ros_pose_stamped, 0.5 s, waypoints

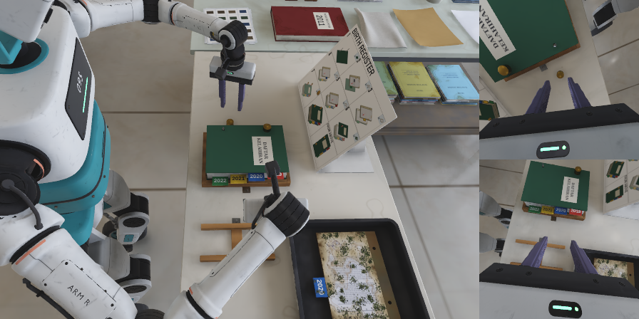R 509 -179 923, 7 50 -87, 99 -14 0, 60. L 494 227 878, 1 0 -100, -91 40 -1, 46. Base. Camera 346 -534 1656, 14 56 -81, 98 -18 5
right_pose: {position: {x: 0.5093, y: -0.1790, z: 0.9235}, orientation: {x: -0.729, y: -0.634, z: -0.194, w: 0.171}}
right_gripper: {position: 0.0596}
left_pose: {position: {x: 0.4937, y: 0.2266, z: 0.8783}, orientation: {x: -0.545, y: 0.838, z: -0.001, w: 0.005}}
left_gripper: {position: 0.0459}
base: {forward: 0.0000, left: 0.0000, turn_left: 0.000}

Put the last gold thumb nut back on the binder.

right_pose: {position: {x: 0.5093, y: -0.1789, z: 0.9237}, orientation: {x: -0.729, y: -0.634, z: -0.194, w: 0.171}}
left_pose: {position: {x: 0.4919, y: 0.2286, z: 0.8280}, orientation: {x: -0.728, y: 0.686, z: 0.001, w: 0.002}}
